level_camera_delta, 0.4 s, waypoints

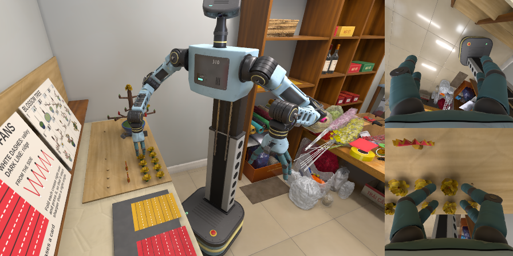R -296 671 971, 1 100 0, -36 0 93, 44, tips 19 -30 131, 19 30 131, -19 30 131, -19 -30 131. L 295 465 586, 0 100 0, -76 0 65, 112, tips 19 66 131, 19 -66 131, -19 -66 131, -19 66 131. Base. Camera 751, 1 47 88, 100 -2 0

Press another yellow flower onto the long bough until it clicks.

R500507501499500501498t500503500i500497500m500497500r500503500 L500500501 B500500500
